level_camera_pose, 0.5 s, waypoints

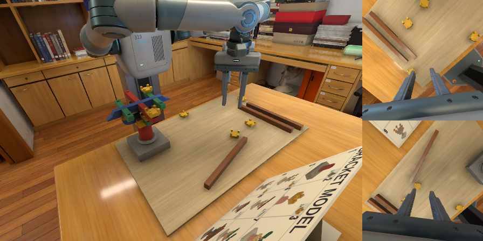R 158 305 546, -1 100 0, -94 -1 34, 42. L 237 326 818, -1 100 0, -100 -1 1, 46. Base. Camera 1223, -4 56 83, 100 7 0
R539576387499600500406499534042 L559582455499600500400499501046 B500500500

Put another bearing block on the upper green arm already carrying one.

R547606390500600500406500534042 L575607463500600499402500481046
